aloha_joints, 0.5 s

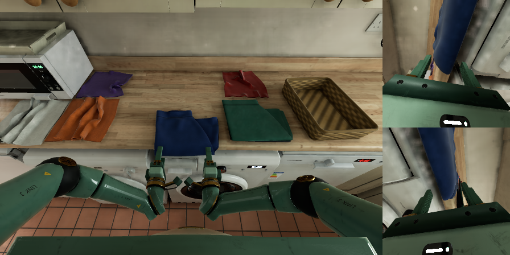R joints 39 14 -110 76 -14 -102 66, 434 -70 907, 99 0 -15, 15 0 99, 71. L joints 49 19 -127 82 -2 -111 81, 434 131 910, 99 0 -15, -15 0 -99, 71. Torso joints 496. Base. Head 0 52. Camera 100 0 1527, 62 0 -78, 0 -100 0
[0.854, 0.329, -2.215, 1.429, -0.028, -1.936, 1.421, 0.65, 0.674, 0.251, -1.928, 1.323, -0.253, -1.778, 1.154, 0.64, 0.496, 0.000, 0.000, 0.000, 0.001, 0.902]

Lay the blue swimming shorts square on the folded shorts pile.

[0.870, 0.318, -2.217, 1.396, -0.031, -1.894, 1.415, 0.65, 0.692, 0.248, -1.926, 1.305, -0.252, -1.748, 1.148, 0.64, 0.496, 0.000, 0.000, 0.000, 0.001, 0.902]
